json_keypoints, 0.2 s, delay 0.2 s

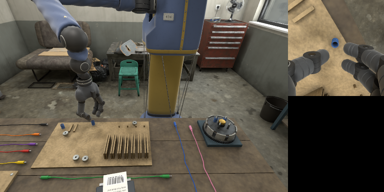R 680 -452 81, 1 0 -100, -85 52 -1, 21, tips 0 -23 177, 15 21 178, -15 20 178. Base. Camera 1228 -191 579, -82 -1 -57, -2 100 1
{"arm": {"points": [678.9, -451.6, 200.9, 697.1, -462.5, 81.1, 662.1, -441.0, 80.8], "thumb": [0.0, -22.7, 176.8], "index": [15.2, 21.3, 177.9], "middle": [-15.2, 20.5, 177.7]}, "base": [0.0, 0.0, 0.000]}

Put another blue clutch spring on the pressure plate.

{"arm": {"points": [678.8, -452.0, 198.2, 697.2, -463.2, 78.3, 662.3, -441.8, 78.0], "thumb": [0.0, -22.8, 176.8], "index": [15.2, 21.5, 177.8], "middle": [-15.2, 20.3, 177.9]}}
